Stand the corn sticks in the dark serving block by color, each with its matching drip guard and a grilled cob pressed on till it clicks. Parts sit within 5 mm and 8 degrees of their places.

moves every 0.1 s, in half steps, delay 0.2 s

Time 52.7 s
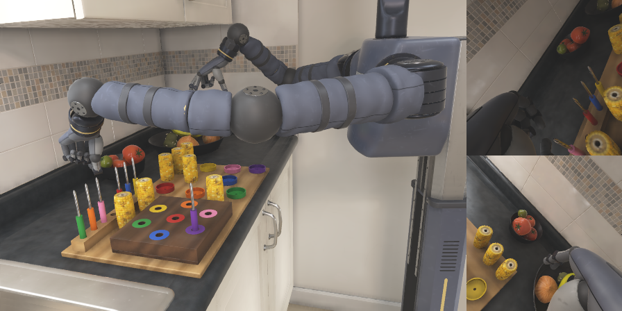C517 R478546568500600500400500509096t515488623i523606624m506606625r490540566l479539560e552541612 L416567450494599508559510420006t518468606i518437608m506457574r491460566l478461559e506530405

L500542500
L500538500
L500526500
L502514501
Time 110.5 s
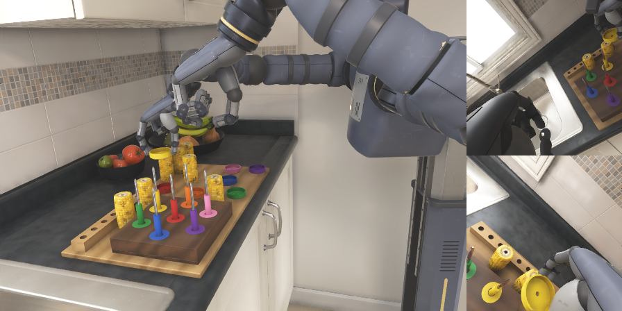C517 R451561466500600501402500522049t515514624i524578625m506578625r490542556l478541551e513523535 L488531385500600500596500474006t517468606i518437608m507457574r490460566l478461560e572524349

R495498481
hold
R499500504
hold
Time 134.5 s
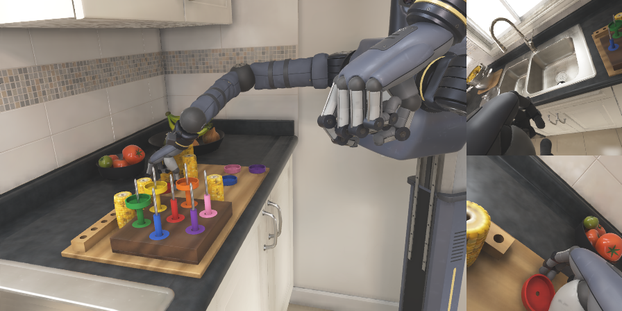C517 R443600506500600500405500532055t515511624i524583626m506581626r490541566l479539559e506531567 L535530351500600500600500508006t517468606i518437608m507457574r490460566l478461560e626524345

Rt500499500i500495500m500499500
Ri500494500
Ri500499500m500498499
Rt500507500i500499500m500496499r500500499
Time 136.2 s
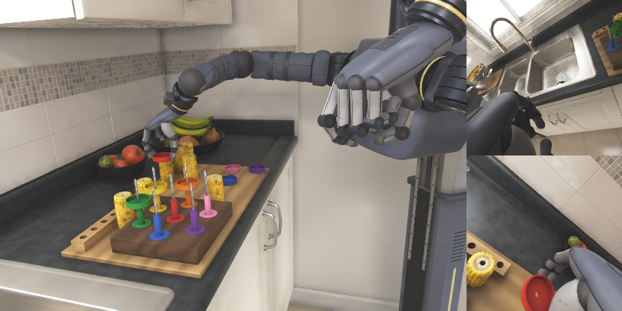C517 R447571493500600500405500531049t516513625i524577625m506577625r490541558l479540552e503518558 L535530351500600500600500508006t517468606i518437608m507457574r490460566l478461560e626524345

R526472408
R526470410t500513499r500501499l500501499
R526470410
R524472407
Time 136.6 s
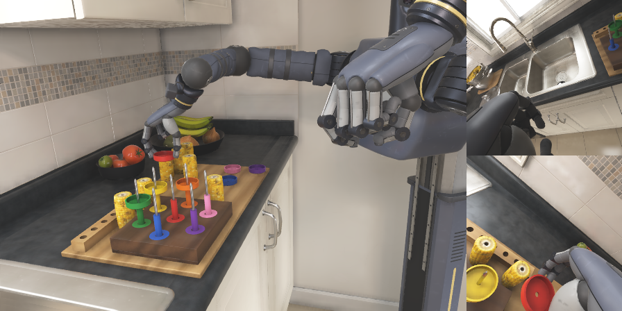C517 R452565475500600500405500531049t516513625i524577625m506577625r490542556l478541552e501515545 L535530351500600500600500508006t517468606i518437608m507457574r490460566l478461560e626524345

R524472409
R524474415
R521480425
R515500449
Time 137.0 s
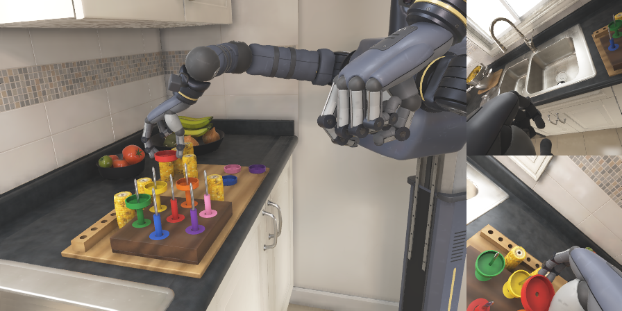C517 R458558452500600500405500531049t516513625i524577625m506577625r490543556l478542551e502511521 L535530351500600500600500508006t517468606i518437608m507457574r490460566l478461560e626524345

R508516474
R502516494
hold
hold
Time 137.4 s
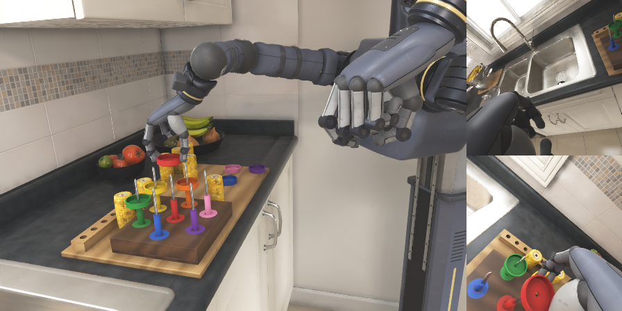C517 R461558443500600500405500531049t516513625i524577625m506577625r490543556l478542551e504512514 L535530351500600500600500508006t517468606i518437608m507457574r490460566l478461560e626524345

R500498500
R500500500
R498510500
R498520500
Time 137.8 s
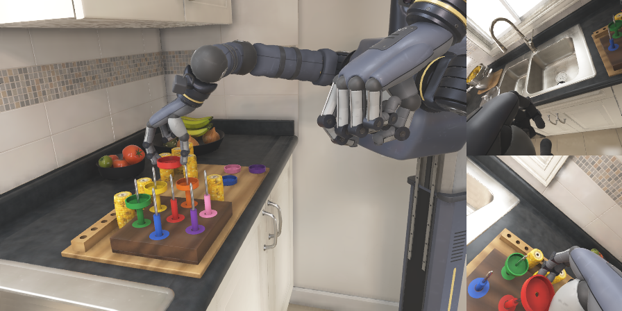C517 R461559443500600500405500531049t516513625i524577625m506577625r490543556l478542551e504512514 L535530351500600500600500508006t517468606i518437608m507457574r490460566l478461560e626524345

R498524500
R500526500
R500530500
R500536502
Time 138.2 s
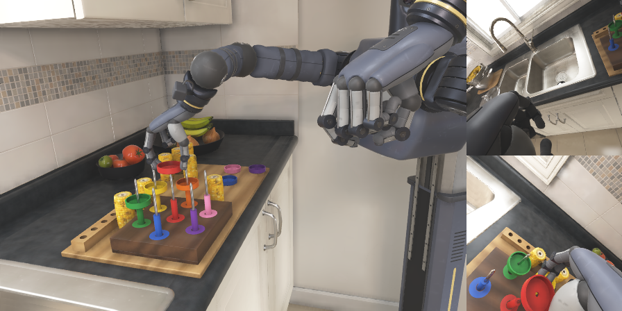C517 R460562443500600500405500531049t516513625i524577625m506577625r490543556l478542551e504514514 L535530351500600500600500508006t517468606i518437608m507457574r490460566l478461560e626524345

R500546502
R500554500
R500546500
R502532500
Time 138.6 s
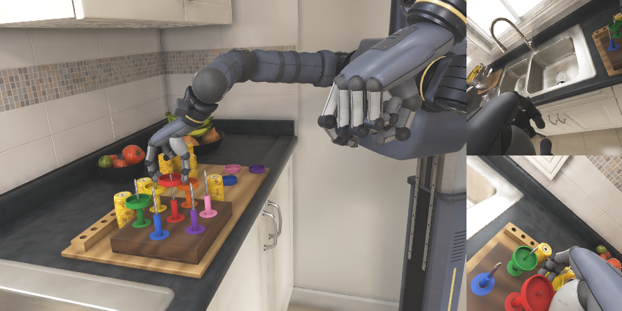C517 R460572443500600500405500531049t516513625i524577625m506577625r490543556l478542551e503520514 L535530351500600500600500508006t517468606i518437608m507457574r490460566l478461560e626524345

R502516500
R500504500
hold
hold
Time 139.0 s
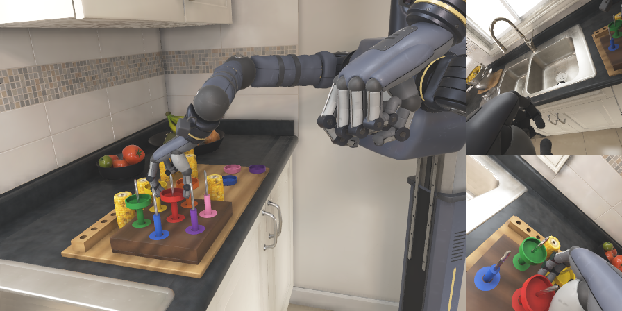C517 R461578443500600500405500531049t516513625i524577625m506577625r490543556l478542551e503522514 L535530351500600500600500508006t517468606i518437608m507457574r490460566l478461560e626524345

R500502500t500510499i499496500m500495499
R500504500t500503500i500499500m500498500
Rt500499500i500501500m500501500
R500498502t500498500i500502500m500502500
R500482502t500497500i500503500m500503500
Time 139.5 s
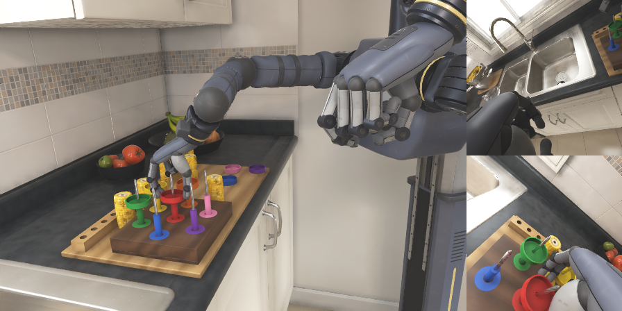C517 R460579443500600500405500531050t516512625i524578625m506577626r490543556l478542551e503522514 L535530351500600500600500508006t517468606i518437608m507457574r490460566l478461560e626524345

R502462502t500496500i500504500m500504500
R505438512i500505500m500506500r500499504l501498502
R512426527t500499500l501497504
R524450558500498500500r500498507l500499504
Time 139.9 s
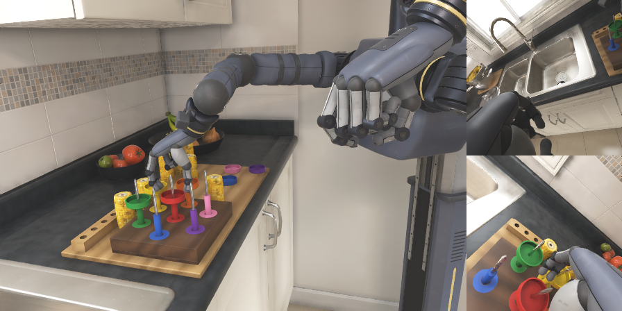C517 R461571444500600500405500531059t516508625i524583625m506582626r490542556l478541551e503518515 L535530351500600500600500508006t517468606i518437608m507457574r490460566l478461560e626524345

R534486588r500499504l500499503
R539510603500498498500e491506610
R541520603500496498500r500500502l500500502e497514608
R541524601500496498500r500500502l501500502
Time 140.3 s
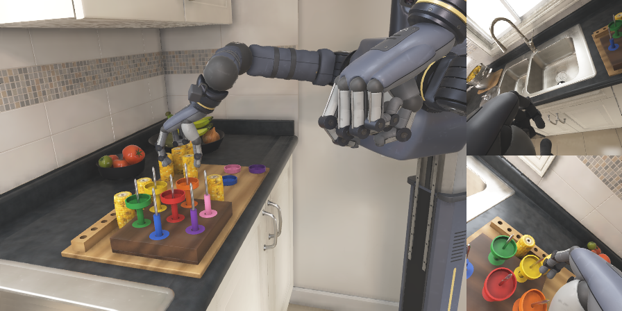C517 R467565457499600500405499530062t516508625i524585625m506585626r490541562l478539556e501513528 L535530351500600500600500508006t517468606i518437608m507457574r490460566l478461560e626524345

R542526599500496500500r500500502
R542526599502496500500r500500502l501500502
R541524601502496498500
R541524601500496498500l500500502
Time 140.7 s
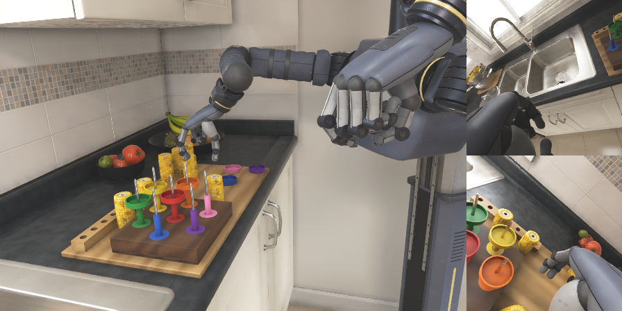C517 R477571482499600499404499527062t516508625i524585625m506585626r490541565l479539558e503517557 L535530351500600500600500508006t517468606i518437608m507457574r490460566l478461560e626524345

R542524599500496498500
R540522595
R536520587
R528516566500498500500
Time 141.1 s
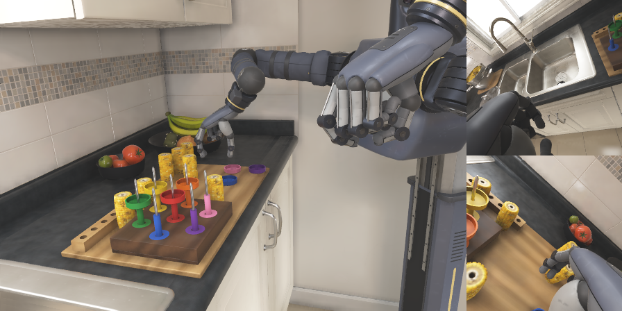C517 R486576504500600499403500524062t516508625i524585625m506585626r490541566l479539560e513520579 L535530351500600500600500508006t517468606i518437608m507457574r490460566l478461560e626524345

R517512543
R507506520
hold
hold
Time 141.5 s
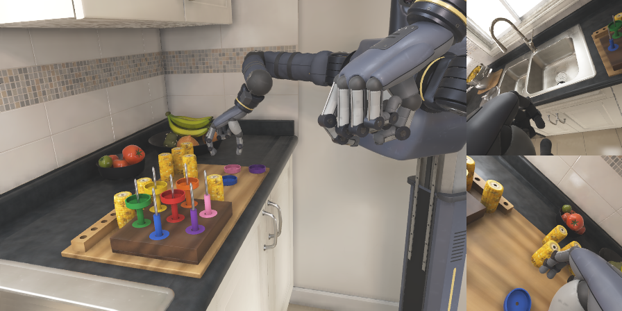C517 R490578515500600499403500523062t516508625i524585625m506585626r490541566l479539560e520522590 L535530351500600500600500508006t517468606i518437608m507457574r490460566l478461560e626524345

hold
R502514500
R502532500
R500552500
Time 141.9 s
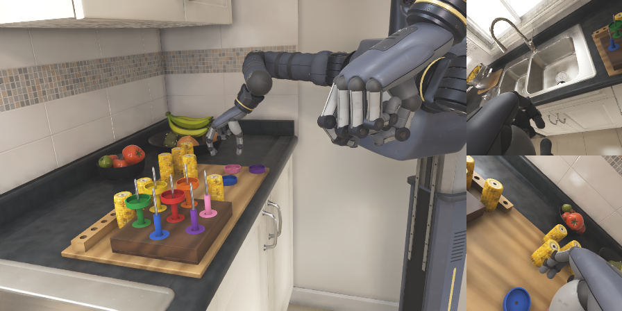C517 R490580515500600499403500523062t516508625i524585625m506585626r490541566l479539560e520523590 L535530351500600500600500508006t517468606i518437608m507457574r490460566l478461560e626524345

R498566500
R500566500
R502558502
R500544502e495512490
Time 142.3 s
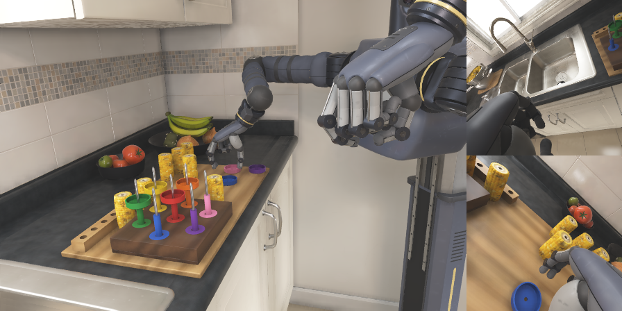C517 R490591515500600500403500523062t516508625i524585625m506585626r490541566l479539560e519527589 L535530351500600500600500508006t517468606i518437608m507457574r490460566l478461560e626524345

R500530500e495504492
R500514498e498508496
Re500506498
R500500502
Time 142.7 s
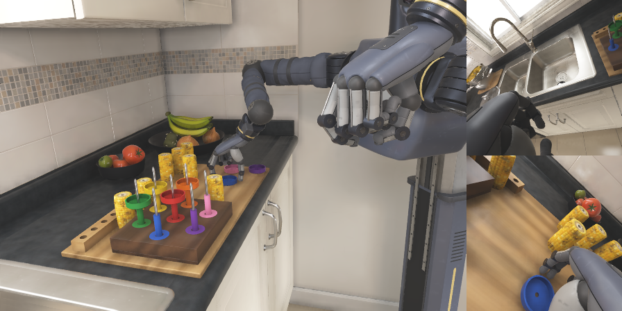C517 R490600515500600499403500523062t516508625i524585625m506585626r490541566l479539560e518530588 L535530351500600500600500508006t517468606i518437608m507457574r490460566l478461560e626524345

Rt499503500i499496500m500496500
Ri499495500m500495500
Rt500503500i500495500m500495500
Rt500503500i500495500m500495500
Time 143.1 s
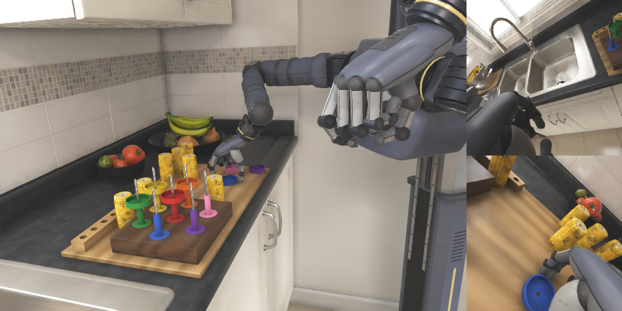C517 R490600515500600499403500523058t515509625i524583625m506583626r490541566l479539560e518531588 L535530351500600500600500508006t517468606i518437608m507457574r490460566l478461560e626524345

Rt500503500i500495500m500495500
Rt500499500i500495500m500495500
Rt500501500i500499500m500499500
Rt501506499i500499499m500499499r500500499l500500499
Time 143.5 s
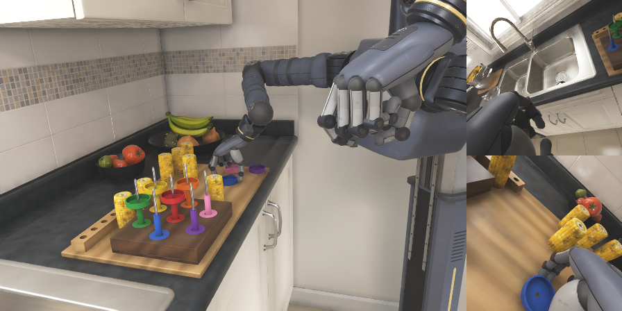C517 R490600515500600499403500523051t515510625i524577626m506577626r490541566l479539560e518531588 L535530351500600500600500508006t517468606i518437608m507457574r490460566l478461560e626524345

Rt501512499i500498500m500497499r500500497l501500497
Rt501513499i499495500m500495499
R500498500t500511499r500500497l501501497
R500482500t500512499i499492499m500492499r500500497l501500497
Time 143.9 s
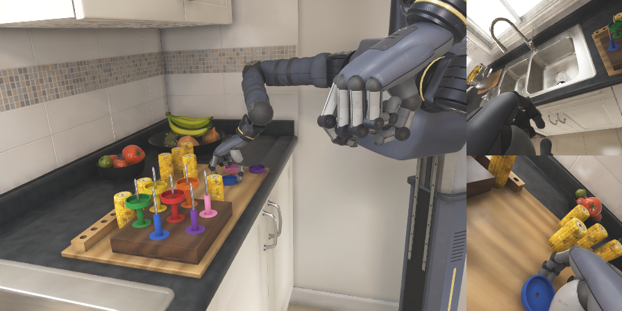C517 R490600515500600499403500523050t515513624i524578626m506577625r490541563l479539557e518531588 L535530351500600500600500508006t517468606i518437608m507457574r490460566l478461560e626524345

R500462500l500500498
R500436500m500493498r500500497l500500498
R500412498
R497400490r500501497l500501498
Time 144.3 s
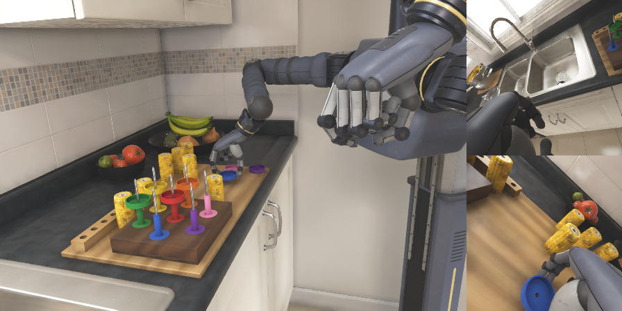C517 R490594515500600499403500524049t515512624i524577626m506576626r490540561l479539555e519530588 L535530351500600500600500508006t517468606i518437608m507457574r490460566l478461560e626524345

R492402475502500498500
R479422447e463454447
R467448418r499501498l500501498
R460466403
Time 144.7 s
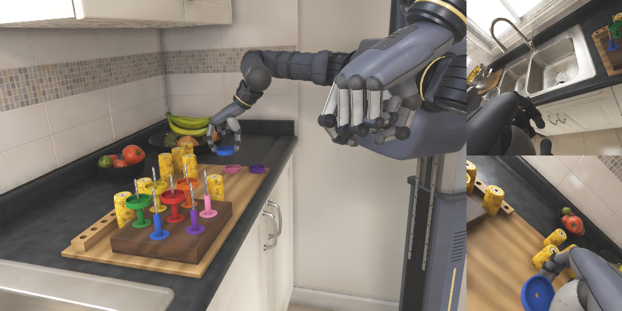C517 R489573511500600500403500524049t515512625i524577626m506576625r490541558l479540553e518521587 L535530351500600500600500508006t517468606i518437608m507457574r490460566l478461560e626524345

R461476399
R461478399
R462478401
R462478401
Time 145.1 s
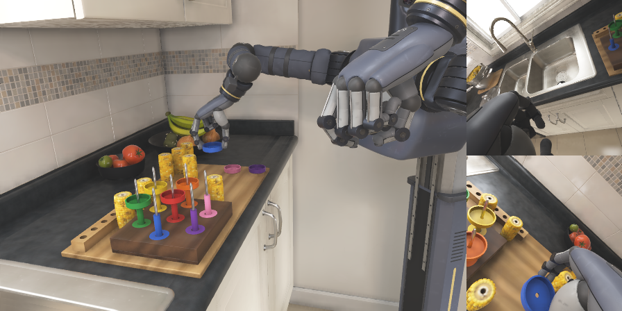C517 R479565487501600501403501524049t515512625i524577626m506576625r490542556l478541551e505514562 L535530351500600500600500509006t517468606i518437608m507457574r490460566l478461560e626523345

R460478401
R460478401
R460478401
R460478401
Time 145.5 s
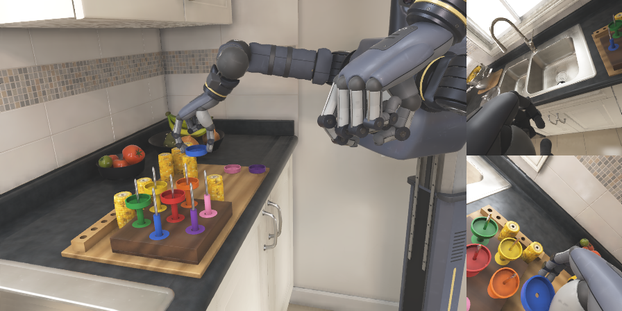C517 R472561467501600501403501524049t515512625i524577626m506576625r490542556l478541551e502512545 L535530351500600500600500508006t517468606i518437608m507457574r490460566l478461560e626523345

R460478401
R460478401
R460480401
R462490407
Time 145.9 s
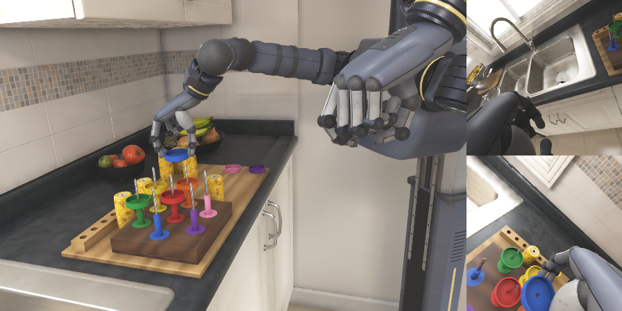C517 R462555442501600501403501524049t515512625i524577626m506576625r490542556l478541551e504510515 L535530351500600500600500508006t517468606i518437608m507457574r490460566l478461560e626523345

R465504420
R477522450
R489530481
R494522500
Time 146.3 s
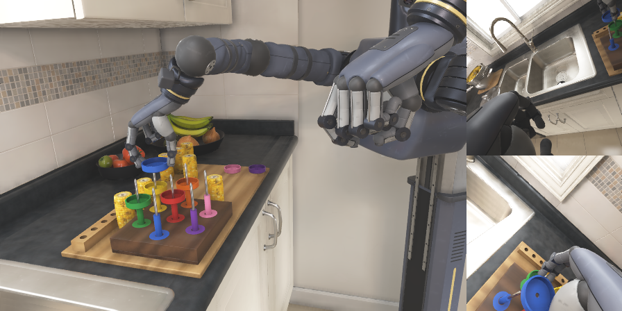C517 R456555426501600501403501523049t515512625i524577626m506576625r490542556l478541551e511511497 L535530351500600500600500508006t517468606i518437608m507457574r490460566l478461560e626523345

hold
hold
hold
R498510498
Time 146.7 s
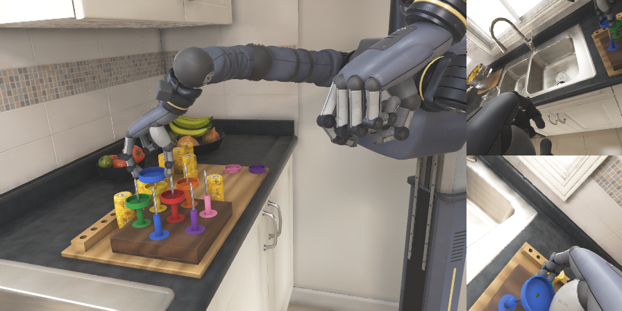C517 R455559425501600500403500524049t515512625i524577626m506576625r490542556l478541551e512514493 L534530351500600500600500508006t517468606i518437608m507457574r490460566l478461560e626523345

R496520498
R496524500
R498524500
R500530500
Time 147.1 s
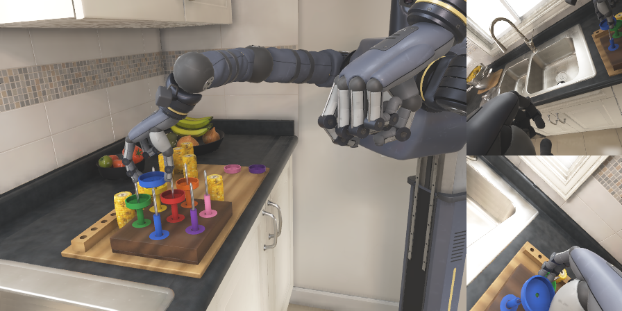C517 R454563424500600500403500523049t515512625i524577626m506576625r490542556l478541551e512516493 L535530351500600500600500508006t517468606i518437608m507457574r490460566l478461560e626523345

R500538500
R500546502
R500552500e498534506
R500546500e498538502
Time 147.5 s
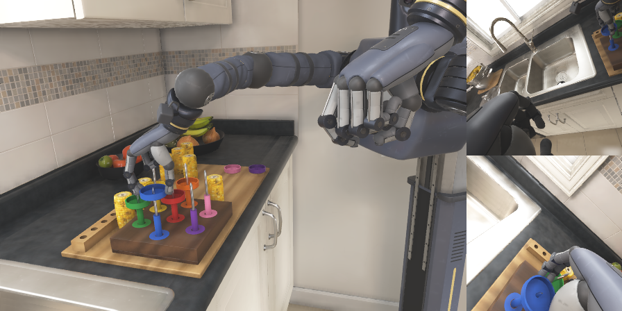C517 R454569424500600500403500523049t515512625i524577626m506576625r490542556l478541551e512519493 L535530351500600500600500508006t517468606i518437608m507457574r490460566l478461560e626523345

R500532500e500528502
R500516502
hold
hold
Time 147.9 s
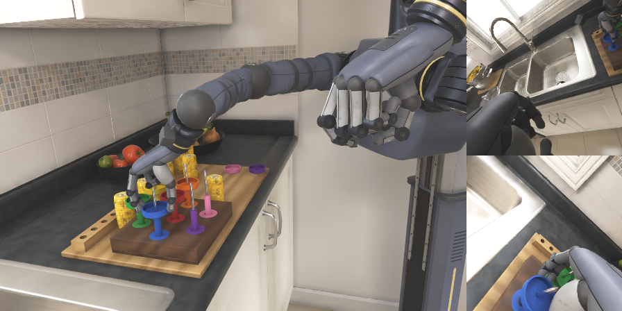C517 R454578424500600500403500523049t515512625i524577626m506576625r490542556l478541551e511526493 L535530351500600500600500508006t517468606i518437608m507457574r490460566l478461560e626524345

hold
R500502500t500506500i500497500m500497500r500501500
R500504500t501500500i500499500m500499500r500500499
Rt500499500i500502500m500502500r500499500
R500498500t500498500i500503500m500503500r500499500
R500484500t500497500i500504500m500504500
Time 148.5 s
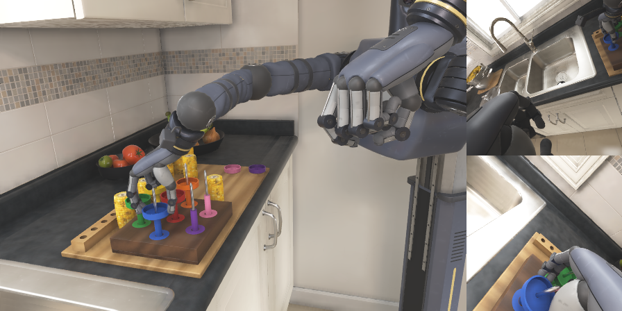C517 R454579424500600500403500523051t515511625i524577626m506577626r490542556l478541551e511527493 L535530351500600500600500508006t517468606i518437608m507457574r490460566l478461560e626524345

R502464502t500495500i500507500m500507500r500500502l500499501
R505440510t500498500r500499504l501498505
R509426523500502500500r500499507l500499504
R516442555500504500500t500501500l500499503
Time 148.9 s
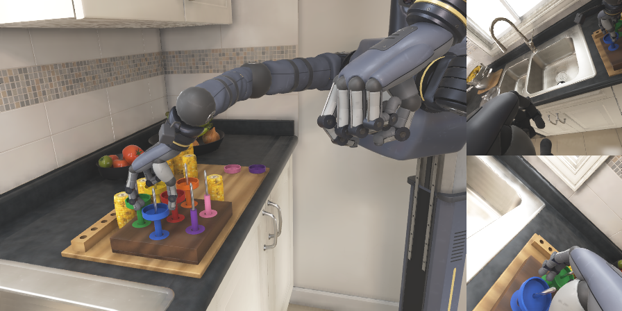C517 R454574425500600500403500523061t515507625i524583626m506583626r490541557l478541552e511522495 L535530351500600500600500508006t517468606i518437608m507457574r490460566l478461560e626524345

R528472584500506500500t500501500l500500502
R531498600500508500500r500500502
R533512604500508500500t500501500r500500502l501500502
R533516602500508498500r500500502
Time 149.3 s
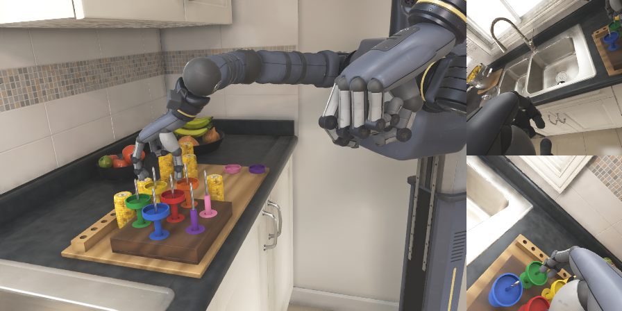C517 R458564435500600500403500526063t515507625i524586626m506585626r490540563l478539556e505517507 L535531351500600500600500508006t517468606i518437608m507457574r490460566l478461560e626524345

R535516601500508498500r500500502l500500502e486516597
R535516601500510498500l500500502e494514598
R533518602500510498500e500506590
R533518602502512498500e508486589
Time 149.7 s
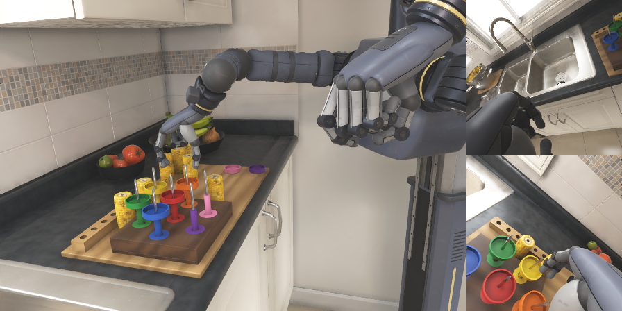C517 R465566458499600499405499532062t515508625i524586626m506585626r490540565l479539558e500518531 L535530351500600500600500508006t517468606i518437608m507457574r490460566l478461560e626523345

R535518603502512498500e514484589
R535516603500510498500
R533516600500510498500
R533516602502510498500
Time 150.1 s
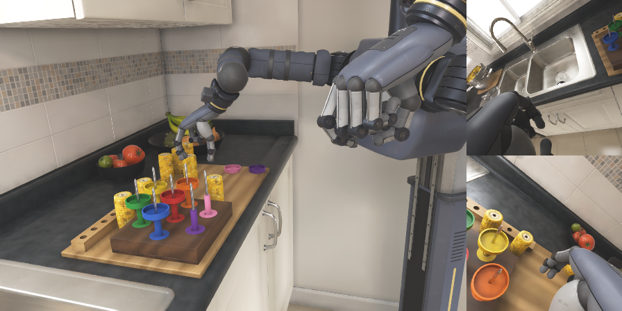C517 R474570483499600499409500540062t515508625i524586626m506585626r490540566l478539559e503517556 L535530351500600500600500508006t517468606i518437608m507457574r490460566l478461560e626524345

R535516603502510498500
R535514601500510500500
R534514598500510500500
R534516598502510498500
